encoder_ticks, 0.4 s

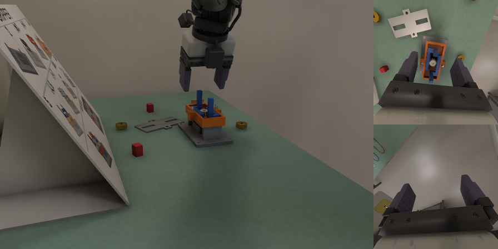R joints 111 11 -87 93 -66 88 22, 445 68 321, -4 14 -99, 88 -46 -10, 94. L joints 100 56 -111 89 -95 60 33, 619 391 115, 34 -1 -94, -3 -100 0, 68. Torso joints 257. Base. Camera -31 656 264, 89 -31 -33, -33 -94 1
3314,2170,1053,3107,1299,3045,2298,94,3185,2689,788,3058,966,2735,2425,68,257,0,0,2048

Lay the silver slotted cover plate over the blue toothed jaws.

3313,2171,1054,3113,1301,3043,2303,94,3185,2693,786,3065,964,2736,2429,68,257,85,-2,2047
